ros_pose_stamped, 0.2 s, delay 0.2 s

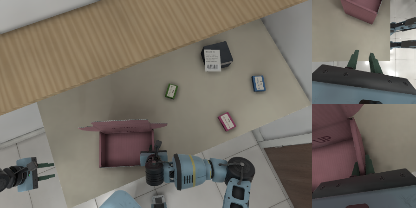R 419 -139 27, 48 -6 -87, -14 -99 -1, 10. L 399 279 145, 0 -46 -89, -100 -1 0, 32. Base. Camera 365 -133 1069, 24 -5 -97, -18 -98 1
right_pose: {position: {x: 0.4187, y: -0.1386, z: 0.0267}, orientation: {x: 0.965, y: -0.068, z: 0.252, w: 0.014}}
right_gripper: {position: 0.0099}
left_pose: {position: {x: 0.3988, y: 0.2788, z: 0.1445}, orientation: {x: 0.690, y: -0.684, z: 0.170, w: 0.169}}
left_gripper: {position: 0.0319}
base: {forward: 0.0000, left: 0.0000, turn_left: 0.000}

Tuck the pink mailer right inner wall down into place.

right_pose: {position: {x: 0.4195, y: -0.1390, z: 0.0103}, orientation: {x: 0.962, y: -0.065, z: 0.265, w: 0.010}}
right_gripper: {position: 0.0318}
left_pose: {position: {x: 0.4006, y: 0.2785, z: 0.1442}, orientation: {x: 0.690, y: -0.683, z: 0.169, w: 0.169}}
base: {forward: 0.0000, left: 0.0001, turn_left: 0.000}
